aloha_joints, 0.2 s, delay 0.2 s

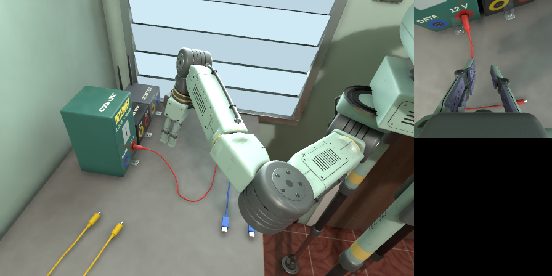R joints -70 96 75 116 -90 -94 -47, 696 94 94, 23 6 -97, 0 -100 -6, 30. Torso joints 594. Base. Camera 416 606 597, 24 -72 -65, -92 -38 8
[-1.213, 1.679, 1.310, 2.030, -1.578, -1.642, -0.818, 0.25, 0.594, 0.000, 0.000, 0.000]

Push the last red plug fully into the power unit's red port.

[-1.247, 1.658, 1.240, 2.255, -1.650, -1.658, -0.360, 0.25, 0.593, 0.000, 0.000, 0.000]
